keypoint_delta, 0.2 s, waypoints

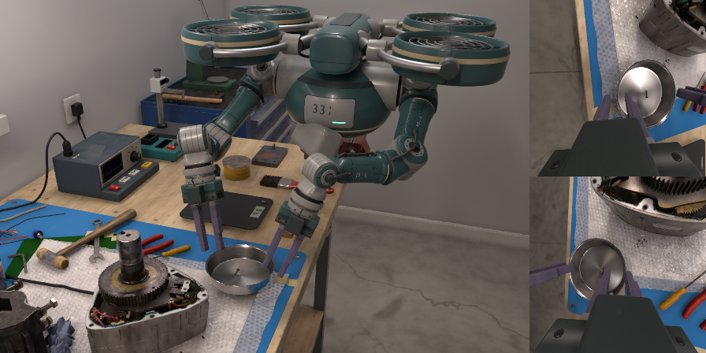R -109 601 903, 16 93 -33, -92 27 30, 26. L 25 627 860, -39 91 -15, -90 -34 28, 26. Camera 678, 0 44 90, 100 -1 0

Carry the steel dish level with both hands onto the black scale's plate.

R481515506513493496514499496 L498507500
